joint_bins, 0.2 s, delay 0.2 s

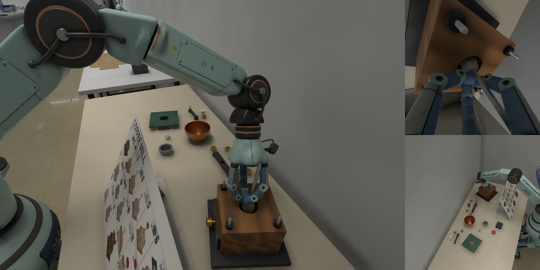R joints 8 37 72 -29 69 115, 531 -201 890, -18 -45 -88, -31 -82 48, 1, tips 0 -2 137, -3 11 139, -12 -5 143. Torso joints 185. Base. Camera 316 -457 1303, 30 76 -57, 93 -37 -1

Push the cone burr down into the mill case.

136 121 129 148 124 112 66 128 130 127 127 126 127 129 130 128 128 128 128 128
